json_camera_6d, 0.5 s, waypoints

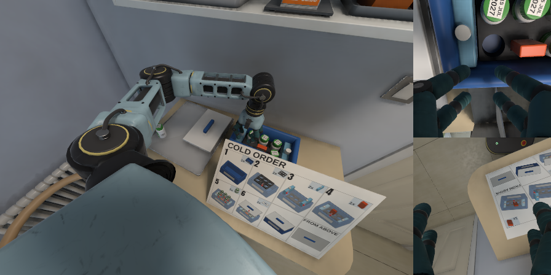R 396 184 157, 0 60 80, -70 -57 43, 112, tips 19 -66 131, 19 66 131, -19 66 131, -19 -66 131. L 161 -8 570, 1 60 80, 85 41 -32, 26, tips 18 22 131, 19 -21 131, -19 -21 131, -19 22 131. Base. Head 46 53. Camera 625, 0 -60 -80
{"right": {"position": [0.396, 0.184, 0.157], "rotation": [-0.719, 0.555, -0.419, -0.696, -0.574, 0.432], "gripper": 0.112, "thumb": [0.019, -0.066, 0.131], "index": [0.019, 0.066, 0.131], "middle": [-0.019, 0.066, 0.131], "ring": [-0.019, -0.066, 0.131]}, "left": {"position": [0.161, -0.008, 0.570], "rotation": [0.522, -0.687, 0.506, 0.853, 0.411, -0.321], "gripper": 0.026, "thumb": [0.018, 0.022, 0.131], "index": [0.019, -0.021, 0.131], "middle": [-0.019, -0.021, 0.131], "ring": [-0.019, 0.022, 0.131]}, "base": [0.000, 0.000, 0.000], "head": [0.801, 0.924]}

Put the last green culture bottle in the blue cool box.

{"right": {"position": [0.395, 0.184, 0.157], "rotation": [-0.719, 0.556, -0.418, -0.695, -0.573, 0.433], "gripper": 0.112, "thumb": [0.019, -0.066, 0.131], "index": [0.019, 0.066, 0.131], "middle": [-0.019, 0.066, 0.131], "ring": [-0.019, -0.066, 0.131]}, "left": {"position": [-0.036, -0.059, 0.610], "rotation": [0.479, -0.700, 0.530, 0.878, 0.384, -0.286], "gripper": 0.027, "thumb": [0.019, 0.022, 0.131], "index": [0.019, -0.021, 0.131], "middle": [-0.019, -0.022, 0.131], "ring": [-0.019, 0.021, 0.131]}, "base": [0.000, 0.000, 0.000], "head": [0.800, 0.923]}
